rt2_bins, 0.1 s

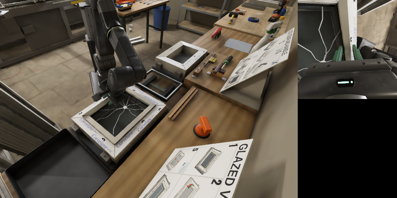R 441 -52 942, -45 -26 -86, -74 -42 52, 32. Base. Camera 956 -68 1458, -63 28 -72, 38 93 4

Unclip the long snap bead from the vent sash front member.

0 128 128 128 128 128 128 181 128 128 128
